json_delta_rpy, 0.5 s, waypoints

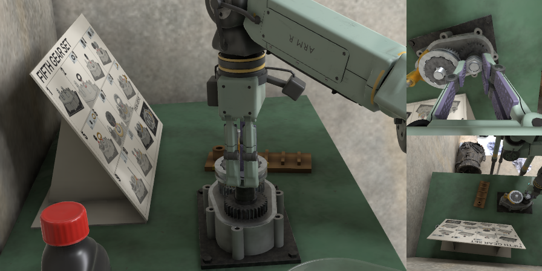R 473 217 127, 0 0 -100, -16 99 0, 26. Base. Camera 196 985 527, 37 -84 -39, -92 -38 -5

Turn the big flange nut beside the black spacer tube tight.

{"arm": {"position": {"x": -0.2, "y": 0.1, "z": 1.0}, "rotation": {"roll": 0.0, "pitch": 0.0, "yaw": -2.5}, "grip": 0.36}, "base": {"forward": -0.1, "left": 0.0, "turn_left": 0.0}}
